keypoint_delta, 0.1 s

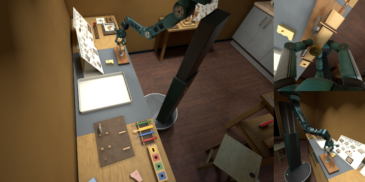R -100 897 1217, 1 100 0, 96 -1 28, 25, tips 0 -30 152, 14 8 148, -13 8 148. Base. Camera 1863, 5 82 57, 100 -6 0

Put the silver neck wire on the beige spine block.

R498500499504500501495500500t500499500i501500500m499500500 B500500500
